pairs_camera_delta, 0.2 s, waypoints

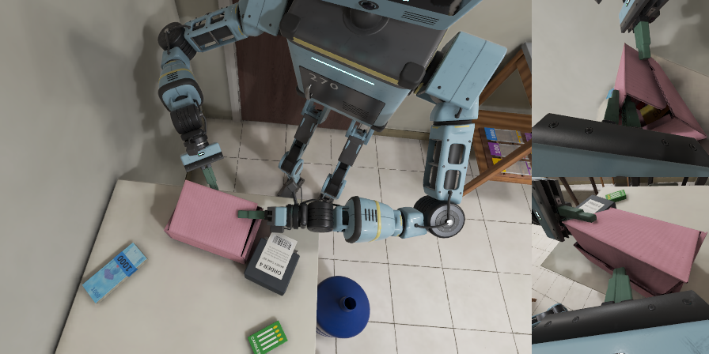R -152 30 899, 32 91 25, -91 37 -20, 0. L -62 102 840, -99 -2 13, 13 9 99, 7. Base. Camera 921, 2 -44 -90

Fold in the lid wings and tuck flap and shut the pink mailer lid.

R: position x=+2 y=-8 z=-4 rotation rx=+0.0 ry=+0.0 rz=+0.1 grip=+1 | L: position x=+1 y=-3 z=+4 rotation rx=-0.2 ry=+0.0 rz=+0.9 grip=-7 | base forward=+0 left=+0 turn_left=+0.0
